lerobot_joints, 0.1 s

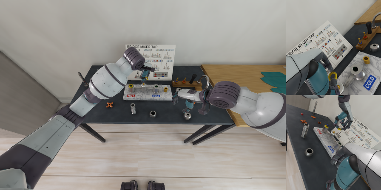R joints 55 73 -46 137 52 -57 29, 524 -226 898, 1 0 -100, 83 55 1, 56, tips 22 20 153, 34 96 154, 9 96 154. L joints 70 23 -46 109 30 -87 33, 733 -12 936, 3 -1 -100, -93 36 -3, 14, tips 24 -34 134, 26 -80 136, 9 -56 79. Torso joints 456. Base. Head 1 52. Camera 204 1 1407, 62 1 -78, 2 -100 0
{"right_j1.pos": 54.9, "right_j2.pos": 72.9, "right_j3.pos": -45.9, "right_j4.pos": 136.8, "right_j5.pos": 51.6, "right_j6.pos": -56.9, "right_j7.pos": 28.6, "right_grip.pos": 47, "right_thumb_x.pos": 21.6, "right_thumb_y.pos": 20.0, "right_thumb_z.pos": 153.5, "right_index_x.pos": 33.6, "right_index_y.pos": 96.1, "right_index_z.pos": 154.5, "right_middle_x.pos": 9.2, "right_middle_y.pos": 96.3, "right_middle_z.pos": 154.3, "left_j1.pos": 70.3, "left_j2.pos": 23.4, "left_j3.pos": -45.9, "left_j4.pos": 109.4, "left_j5.pos": 30.4, "left_j6.pos": -87.5, "left_j7.pos": 33.1, "left_grip.pos": 12, "left_thumb_x.pos": 24.4, "left_thumb_y.pos": -33.6, "left_thumb_z.pos": 133.7, "left_index_x.pos": 25.9, "left_index_y.pos": -80.4, "left_index_z.pos": 135.8, "left_middle_x.pos": 8.5, "left_middle_y.pos": -55.7, "left_middle_z.pos": 78.7, "t1.pos": 456.5, "forward.pos": 0.0, "left.pos": 0.0, "turn_left.pos": 0.0, "pan.pos": 1.0, "tilt.pos": 51.6}

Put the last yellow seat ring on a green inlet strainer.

{"right_j1.pos": 54.9, "right_j2.pos": 73.0, "right_j3.pos": -45.9, "right_j4.pos": 136.7, "right_j5.pos": 51.6, "right_j6.pos": -56.7, "right_j7.pos": 28.6, "right_grip.pos": 47, "right_thumb_x.pos": 21.7, "right_thumb_y.pos": 20.1, "right_thumb_z.pos": 153.5, "right_index_x.pos": 33.6, "right_index_y.pos": 96.3, "right_index_z.pos": 154.5, "right_middle_x.pos": 9.1, "right_middle_y.pos": 97.0, "right_middle_z.pos": 154.5, "left_j1.pos": 72.3, "left_j2.pos": 18.6, "left_j3.pos": -48.9, "left_j4.pos": 107.9, "left_j5.pos": 27.9, "left_j6.pos": -89.7, "left_j7.pos": 35.9, "left_grip.pos": 0, "left_thumb_x.pos": 24.3, "left_thumb_y.pos": -37.1, "left_thumb_z.pos": 132.3, "left_index_x.pos": 26.9, "left_index_y.pos": -75.2, "left_index_z.pos": 133.5, "left_middle_x.pos": 8.6, "left_middle_y.pos": -55.0, "left_middle_z.pos": 79.5, "t1.pos": 456.6, "forward.pos": 0.1, "left.pos": -0.1, "turn_left.pos": 0.0, "pan.pos": 0.9, "tilt.pos": 51.6}
